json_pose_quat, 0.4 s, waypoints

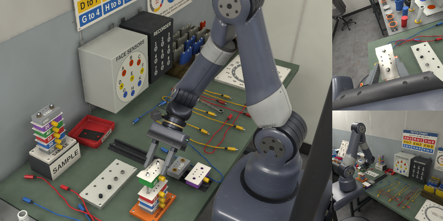R 348 151 149, 0 71 -71, 100 0 1, 44. Base. Camera -93 826 943, 42 -69 -59, -85 -52 1
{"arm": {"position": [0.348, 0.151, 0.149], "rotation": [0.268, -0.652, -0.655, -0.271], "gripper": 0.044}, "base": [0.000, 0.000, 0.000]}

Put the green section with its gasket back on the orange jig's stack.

{"arm": {"position": [0.348, 0.150, 0.110], "rotation": [0.267, -0.653, -0.656, -0.270], "gripper": 0.035}}
